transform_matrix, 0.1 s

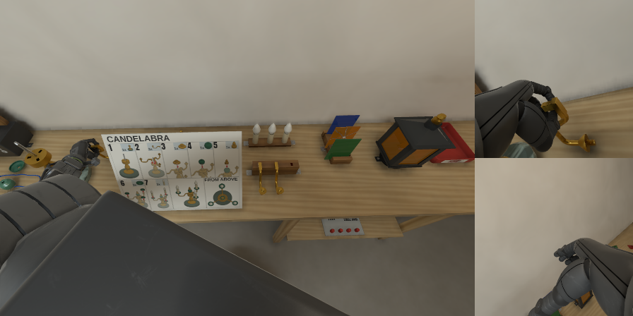R 482 -296 1479, 40 75 -52, 89 -45 3, 81, tips 13 -10 103, 18 89 104, 3 90 105, -11 90 102, -24 88 86. L 288 708 894, 49 14 -86, -50 -77 -40, 0, tips 16 -39 86, 21 -46 92, 4 -41 89, -8 -31 50, -18 -34 45. Base. Head 26 57. Camera 114 31 1539, 49 23 -84, 43 -90 0
right matrix: 0.217 0.891 0.399 0.482 0.475 -0.454 0.754 -0.296 0.853 0.026 -0.522 1.479; gripper: 0.081; thumb: 0.013 -0.010 0.103; index: 0.018 0.089 0.104; middle: 0.003 0.090 0.105; ring: -0.011 0.090 0.102; little: -0.024 0.088 0.086
left matrix: 0.718 -0.498 0.486 0.288 -0.625 -0.769 0.136 0.708 0.306 -0.402 -0.863 0.894; gripper: 0.000; thumb: 0.016 -0.039 0.086; index: 0.021 -0.046 0.092; middle: 0.004 -0.041 0.089; ring: -0.008 -0.031 0.050; little: -0.018 -0.034 0.045
base: 0.000 0.000 0.000
head: 0.448 0.999

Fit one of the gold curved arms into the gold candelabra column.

right matrix: 0.217 0.891 0.400 0.482 0.474 -0.454 0.754 -0.296 0.853 0.026 -0.521 1.479
left matrix: 0.718 -0.498 0.487 0.278 -0.625 -0.769 0.135 0.702 0.307 -0.401 -0.863 0.891; thumb: 0.017 -0.041 0.085; index: 0.019 -0.043 0.090; middle: 0.004 -0.041 0.090; ring: -0.008 -0.030 0.050
